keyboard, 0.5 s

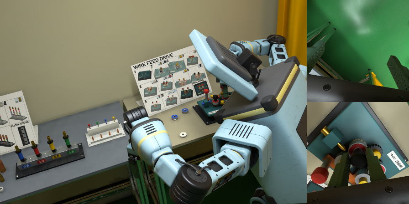R 242 1007 1542, 1 100 -2, -18 -2 -98, 28. L -152 869 925, 0 100 0, -53 0 -85, 110. Base. Camera 1118, -8 54 83, 99 14 0

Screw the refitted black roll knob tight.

R> s1 e17 x28
